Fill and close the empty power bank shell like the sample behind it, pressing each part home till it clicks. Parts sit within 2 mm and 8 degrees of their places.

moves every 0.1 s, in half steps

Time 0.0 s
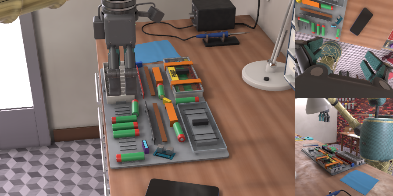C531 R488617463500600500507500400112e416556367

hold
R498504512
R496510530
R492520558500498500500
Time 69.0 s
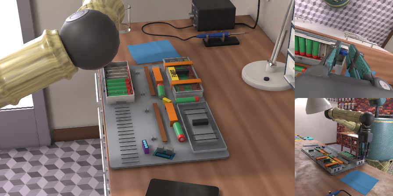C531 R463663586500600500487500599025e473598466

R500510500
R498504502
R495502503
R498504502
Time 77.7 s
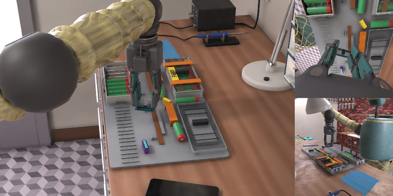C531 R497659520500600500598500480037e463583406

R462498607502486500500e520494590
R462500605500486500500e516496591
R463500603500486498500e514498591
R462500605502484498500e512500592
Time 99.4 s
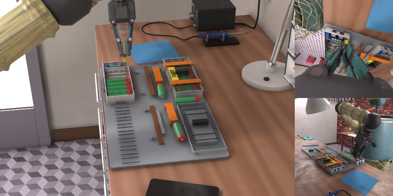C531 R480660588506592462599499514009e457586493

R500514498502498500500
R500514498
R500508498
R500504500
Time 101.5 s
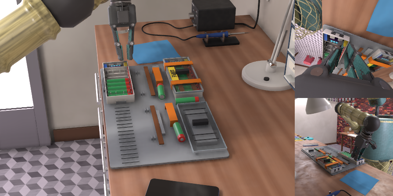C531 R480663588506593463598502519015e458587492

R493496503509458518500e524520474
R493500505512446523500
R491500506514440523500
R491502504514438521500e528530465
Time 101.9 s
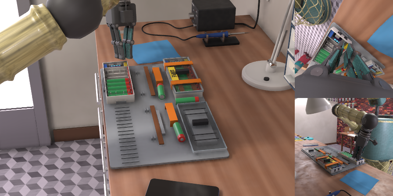C531 R478663589503596473583513555012e463591486

R491502504514436519500e528532463
R491504504514436519500e527534467
R489502506515434517500e525532468
R491504506518434514500e524534470
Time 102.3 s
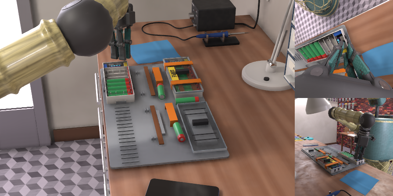C531 R476663590501599484546514588012e469598479

R491504506518434512500e523534468
R491502504516438509500e520534471
R491504504515444507500e517532475
R493506505511456504500e514528480
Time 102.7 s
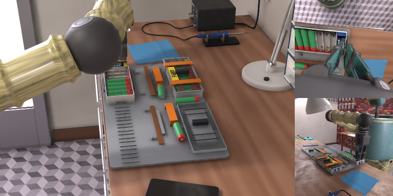C531 R475664591498600496501504600012e473605473

R495508503507470504500
R498512502504484503500
R498516502
R500518500
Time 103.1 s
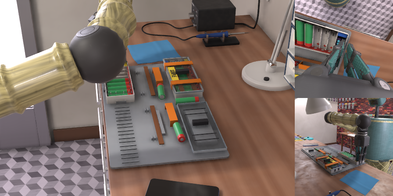C531 R474667592497600499486500599012e475608471

R500518500
R500520500
R498526500
R500530500
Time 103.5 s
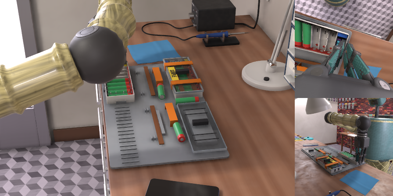C531 R474668591498600500486500599011e475608471

hold
hold
R500518502e505516497
R500504502e505516495
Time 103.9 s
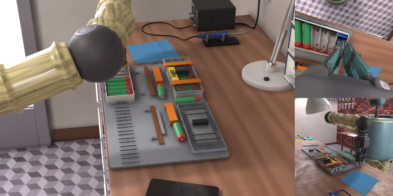C531 R474668591498600499486501599012e475608472

R500488502
R501472496502502502500
R510466480502512500500
R523472458500526500513e505482456
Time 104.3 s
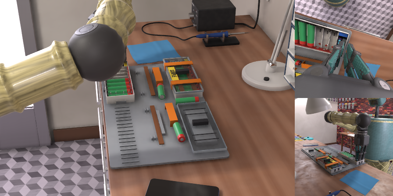C531 R475664590498600500490500599012e475606470

R541484429500544500500e510486431
R551494408500558500500e510482410
R556498397498564500500e506480403
R556498397498564500500e501480404
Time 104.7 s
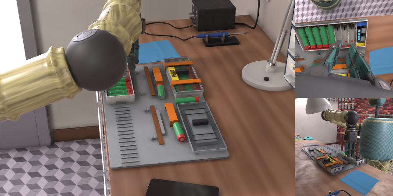C531 R485662572498600500529500596025e476602452

R555500399498564500500e499484406
R555498401498564498500e496486409
R557500399498564498500e491486412
R557500399498564500500e487486414
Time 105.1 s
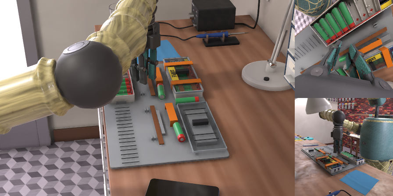C531 R497662550499600501570500572025e475599431

R555498399498564500500e486488418
R555498399498564498500e484490419
R552504406498560498500e482492427
R545508417500552500500e484496440
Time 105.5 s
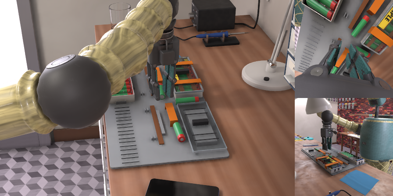C531 R509662529500600501595500532025e472597414

R532512443500536500500e490500457
R519516469498520500500e496504479
R506514489498508500500
R502506498
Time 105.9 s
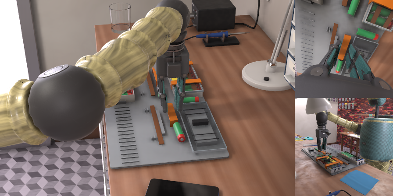C531 R514665520500600500599500514025e471598408

hold
hold
hold
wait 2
R498510502
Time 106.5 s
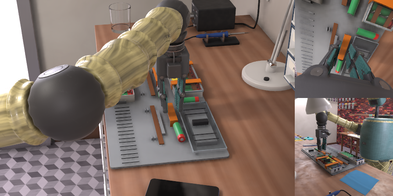C531 R514665520500600500599500514025e471598408

R498518502
R500520500
R500512500
R500506500
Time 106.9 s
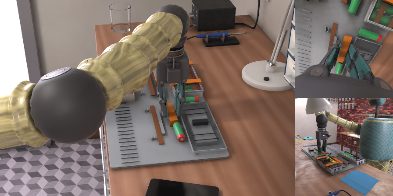C531 R514669520500600500599500514025e471599408

hold
R500502500500500500485
hold
hold
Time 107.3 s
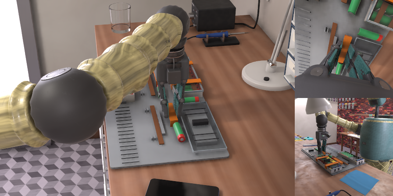C531 R514669520500600500599500514020e471599408

hold
R498494502
R498472502e496490499
R496450499e493482496
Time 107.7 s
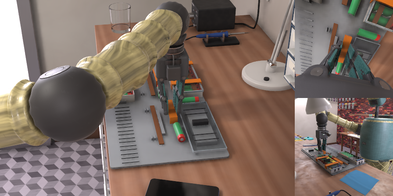C531 R514665520500600500599500514019e471598408

R476448487e485476483
R452460476e479476465
R426480462e474480448
R415498456e474488439
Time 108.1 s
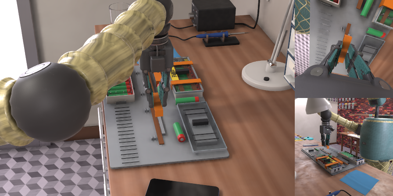C531 R502658514501600501599499514019e467593401

R433516466e483500454
R463522482e493506476
R487518495e500506492
Re502504498
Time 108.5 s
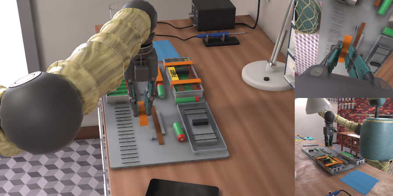C531 R495662510500600500599500514019e464594394

hold
R500500500
hold
hold
hold
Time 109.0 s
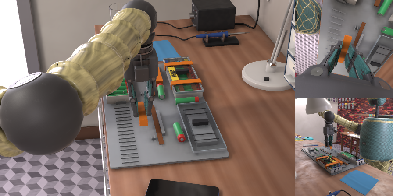C531 R495662510500600500599500514019e464594394

R500512500
R502524500498500500500
R502530502
R500526502
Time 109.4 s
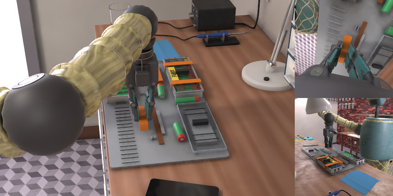C531 R495665510500600500599500514019e465595395

R498518500
R498510500
R500506500
hold
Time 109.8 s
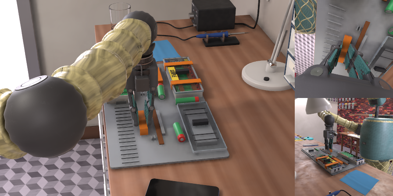C531 R495669510500600499599500514019e466596395

hold
R500500500500500500510
R500500502500500500506
hold
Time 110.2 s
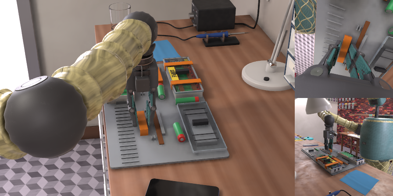C531 R495669510500600500599500514030e466596395

hold
R500498500e500506498
R500488500e498502498
R500478498500502500500e496494497
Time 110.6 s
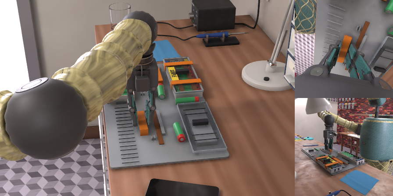C531 R495668510500600500599500514026e466596395

R505468497500514500500e493484496
R511468494500528500540e490480498
R521480488500548500540e490480498
R528490483500564500540e491482496
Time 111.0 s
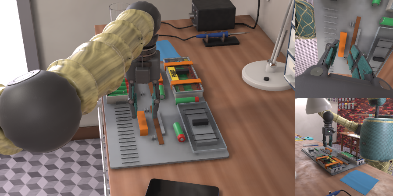C531 R498662509500600500600500493049e464592394

R532498482500572500524e491484496
R534500483500576498500e490484498
R534500483500578498500e490482498
R532500482500576498500e490482498
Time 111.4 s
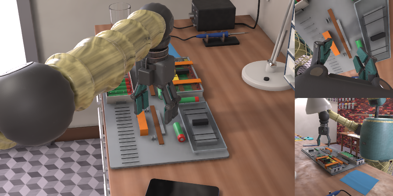C531 R505662505501600500581500441073e462589393

R535502481500576500500e492482500
R535502481500576500500e491484502
R530504484500570500500e493486503
R525508487500560498500e496490501
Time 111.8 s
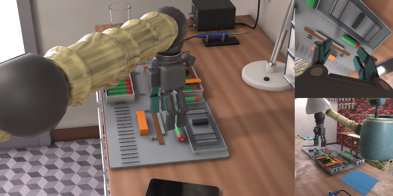C531 R512663501500600500538500407073e460586394

R518512489500542498500
R509516494500524500500
R504512499
hold
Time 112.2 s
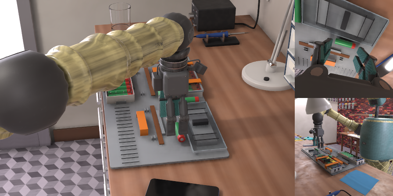C531 R515666499500600500517500401073e460585394

hold
hold
hold
R498510500
R498520498
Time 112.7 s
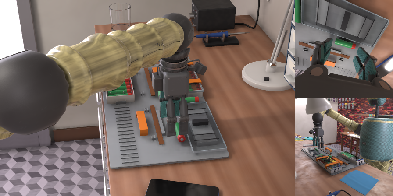C531 R515666499500600500517500402073e460585394

R498520498
R500514500
R500508502
R500504502500500500483
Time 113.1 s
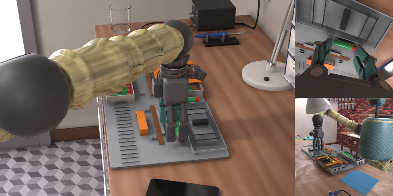C531 R515670499501600500517500402073e461586394

hold
hold
hold
R498496500
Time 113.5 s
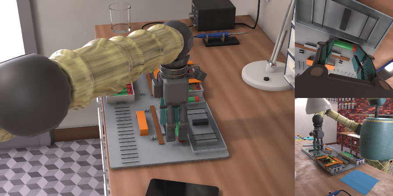C531 R515670499501600500517500402064e461586394

R498474500e495496495
R497450504500498500500e490486498
R488446520500488498500e494482509
R477458542500474498500e500484520
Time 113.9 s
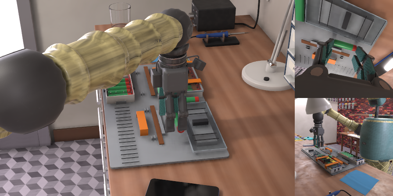C531 R514662500501600500521500402064e459584394

R462478568498456498500e510490539
R450490586498444498500e518496553
R444498595499438496500e521500559
R443500597501438496500e522502564
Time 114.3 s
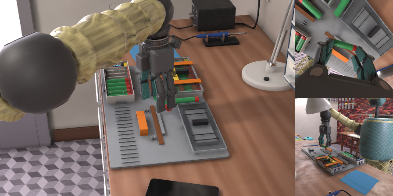C531 R504659517503600500556498417064e463583405

R443500597501438496500e521504568
R443500597498438498500e520506571
R443500597496436497500e519508575
R444498595497438495500e517506577
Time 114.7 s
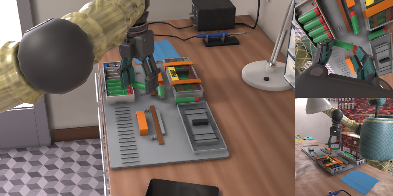C531 R492659538505600500588495452064e467584421

R444498595499438496500e515506579
R444500593499438496500e512508580
R449504588497442495500e509510577
R453506578496448497500e506512571
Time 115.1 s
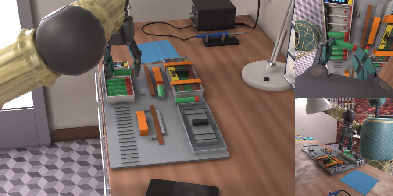C531 R480659558509600501600491496064e470585438

R466510554498464498500e504510548
R484514529500482498500
R494510509500492500500
hold
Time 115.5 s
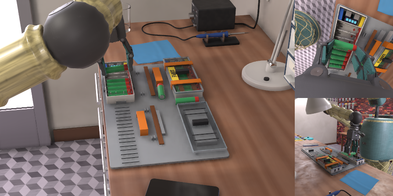C531 R475662566509600501599490514064e470587446

R500500500
hold
hold
R500512500
R498522500
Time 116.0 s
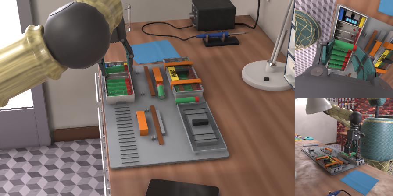C531 R475662566509600501599491514064e470587446

R496520501
R496510501502500502500
R500508500500500508500
R504512501499500516500e514532501
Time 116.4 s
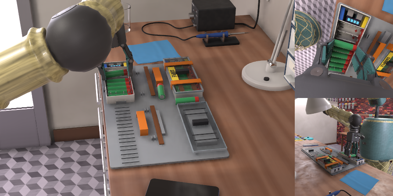C531 R475666566507600502599493514064e471589446

R504510501497500514500e513530505
R500504500499500506510
R498498500500500500506
hold
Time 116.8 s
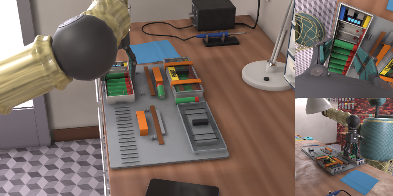C531 R475667566500600501599500514073e473593446

R502502500
R502500500
R500494500
R500490500500500500460
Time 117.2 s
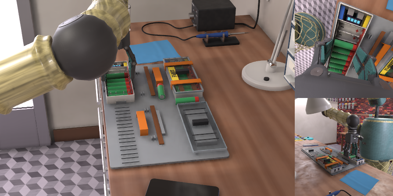C531 R476667566500600501599499514070e473593446

R500492500500500500460
R500496500500500500467
hold
R500502500
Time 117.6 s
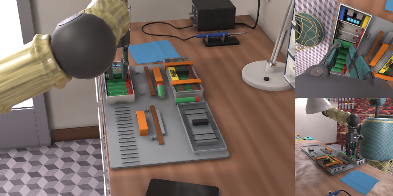C531 R476666566500600501599499514026e473592446

R500506500498502500500
R500510500
R500516500
R500522500
